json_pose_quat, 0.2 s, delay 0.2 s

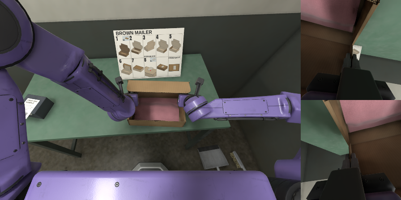R 469 -170 984, 72 -5 -69, 8 100 2, 6. L 476 100 983, 73 1 -68, -3 100 -2, 7. Base. Head 0 58. Camera 119 0 1514, 52 0 -85, 0 -100 0
{"right": {"position": [0.469, -0.170, 0.984], "rotation": [0.394, 0.043, 0.918, -0.007], "gripper": 0.006}, "left": {"position": [0.476, 0.100, 0.983], "rotation": [0.397, -0.019, 0.918, -0.005], "gripper": 0.007}, "base": [0.000, 0.000, 0.000], "head": [0.000, 1.020]}

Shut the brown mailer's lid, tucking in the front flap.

{"right": {"position": [0.448, -0.170, 0.954], "rotation": [0.520, 0.020, 0.854, -0.003], "gripper": 0.004}, "left": {"position": [0.454, 0.102, 0.954], "rotation": [0.520, 0.000, 0.854, -0.006]}}
